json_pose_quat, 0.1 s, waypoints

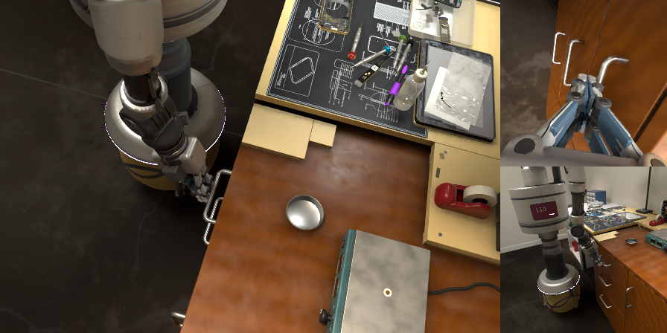R 344 231 630, 2 40 -92, 0 92 40, 0. Camera 743 353 1523, -47 -4 -88, -25 96 9
{"arm": {"position": [0.344, 0.231, 0.630], "rotation": [0.009, 0.001, 0.979, 0.204], "gripper": 0.000}}

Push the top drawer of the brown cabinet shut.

{"arm": {"position": [0.345, 0.234, 0.630], "rotation": [0.009, 0.001, 0.979, 0.205]}}
